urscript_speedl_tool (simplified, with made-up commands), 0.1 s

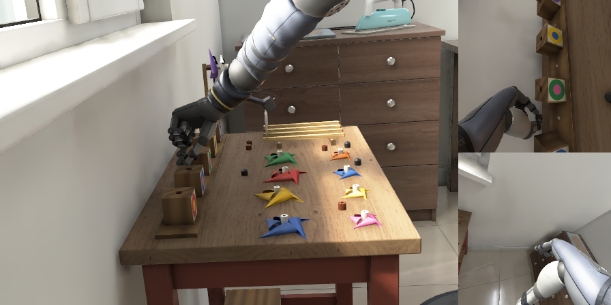R 340 4 1642, 0 100 0, -76 0 65, 96, tips 15 -12 123, 21 106 124, 4 106 125, -13 107 122, -28 104 102. L -120 335 1094, -43 83 -37, 65 0 -76, 2, tips 15 -35 125, 16 -59 126, 6 -44 67, -10 -41 60, -22 -41 54. Base. Camera 393, -2 29 96, 100 8 0

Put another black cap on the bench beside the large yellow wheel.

right: speedl(in_tool([0.000, 0.000, 0.000, 0.00, 0.00, 0.00]), a=5)
right: rq_move(0)
right: set_thumb([0.000, 0.000, 0.000])
right: set_index([0.000, 0.000, 0.000])
right: set_middle([0.000, 0.000, 0.000])
right: set_ring([0.000, 0.000, 0.000])
right: set_little([0.000, 0.000, 0.000])
left: speedl(in_tool([0.083, 0.136, -0.098, 0.00, 0.00, 0.00]), a=5)
left: rq_move(255)
left: set_thumb([0.000, 0.000, 0.000])
left: set_index([0.000, 0.000, 0.000])
left: set_middle([0.000, 0.000, 0.000])
left: set_ring([0.000, 0.000, 0.000])
left: set_little([0.000, 0.000, 0.000])
set_base([0.000, 0.000, 0.00])
